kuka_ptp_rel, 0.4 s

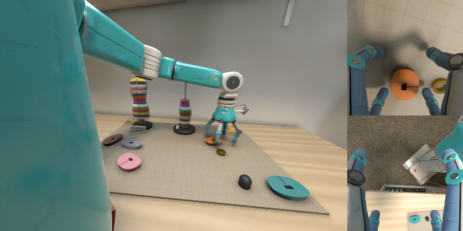R joints 138 63 -99 99 -35 112 148, 312 -221 439, -28 -20 -94, -9 98 -19, 126, tips 0 -73 123, 72 0 123, 0 72 123, -72 0 123. L joints 66 55 -70 81 -96 79 -30, 525 314 31, -1 -1 -100, 36 -93 0, 83, tips 0 48 123, 48 0 123, 0 -48 123, -49 0 123. Torso joints 445. Base. Head 56 18. Camera 130 77 261, 54 78 -31, 82 -57 0

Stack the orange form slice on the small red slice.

L: PTP_REL {A1 -0.66, A2 -0.61, A3 -0.33, A4 -0.77, A5 -0.50, A6 -0.88, A7 -0.28}
L: GRIP(81.6)
L: SET_thumb({thumb_x 0.0, thumb_y -1.8, thumb_z 0.1})
L: SET_index({index_x -1.7, index_y 0.0, index_z 0.2})
L: SET_middle({middle_x 0.0, middle_y 1.6, middle_z 0.1})
L: SET_ring({ring_x 2.5, ring_y 0.0, ring_z 0.0})
